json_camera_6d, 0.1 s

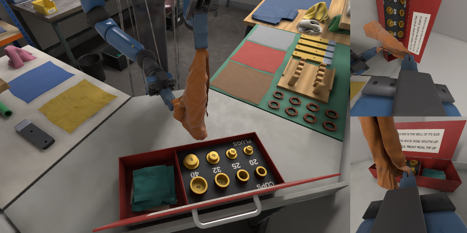R -8 -36 615, 45 80 -41, -87 28 -40, 2. L 63 -176 450, 8 99 9, 9 9 -99, 2. Base. Camera 625, -2 -64 -77
{"right": {"position": [-0.008, -0.036, 0.615], "rotation": [0.203, -0.535, -0.820, -0.871, 0.284, -0.401], "gripper": 0.002}, "left": {"position": [0.063, -0.176, 0.450], "rotation": [0.993, -0.084, 0.086, 0.093, 0.086, -0.992], "gripper": 0.002}, "base": [0.000, 0.000, 0.000]}

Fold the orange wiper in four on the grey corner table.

{"right": {"position": [-0.019, -0.038, 0.611], "rotation": [0.267, -0.513, -0.816, -0.844, 0.283, -0.454], "gripper": 0.000}, "left": {"position": [0.063, -0.174, 0.453], "rotation": [0.994, -0.074, 0.085, 0.091, 0.093, -0.991], "gripper": 0.000}, "base": [0.000, 0.000, 0.000]}
